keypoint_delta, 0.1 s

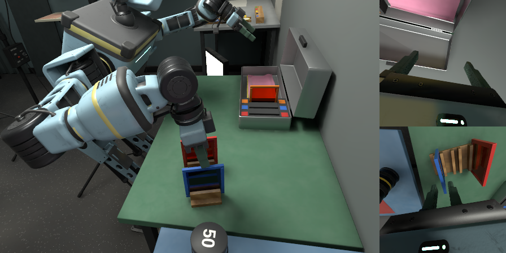R -5 397 423, 18 98 2, -7 -1 100, 26. L 240 319 1090, 75 65 -13, 19 -2 98, 110. Base. Camera 542, -6 58 81, 100 9 0

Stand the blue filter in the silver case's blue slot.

R499511500500500507501500491 L500500500 B500500500
